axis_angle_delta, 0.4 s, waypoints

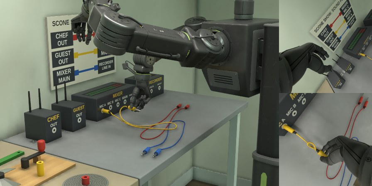R 452 121 78, -1 67 -74, 6 -74 -67, 10, tips 12 27 104, 20 50 105, 5 50 105, -8 35 47, -18 35 43. L 503 315 361, 17 -3 -98, -97 18 -17, 25, tips 13 -21 104, 20 -58 106, 5 -58 105, -9 -34 55, -18 -33 50. Base. Camera -631 1249 533, 66 -71 -25, -73 -68 -1

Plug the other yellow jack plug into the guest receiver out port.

right position: 0.0 0.0 0.0; rotation: 0.78 0.60 -0.14 0.1; gripper: 0.0; thumb: 0.1 1.3 -0.4; index: -0.1 -0.7 -0.3; middle: 0.0 -0.5 -0.2; ring: 0.0 -0.1 0.1; little: 0.0 0.0 0.0
left position: 0.0 0.0 0.0; rotation: 0.98 0.18 -0.03 0.1; gripper: 2.5; thumb: 0.0 0.0 0.0; index: 0.0 0.0 0.0; ring: 0.0 0.0 0.0; little: 0.0 0.0 -0.1
base: 2.1 8.2 4.4
